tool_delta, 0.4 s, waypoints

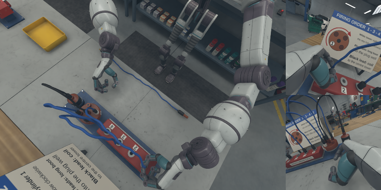R -124 658 258, 44 59 -68, -84 0 -54, 13, tips 24 34 134, 26 82 135, 9 54 93. L 49 607 -105, -78 60 20, 26 1 96, 0, tips 25 -45 133, 28 -67 135, 9 -54 80. Base. Camera 719, 8 94 33, 100 -8 0

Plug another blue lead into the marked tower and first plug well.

R500500500t500500500m500500500 L492500507500500500500t502483491i502517490m500499499 B500500500
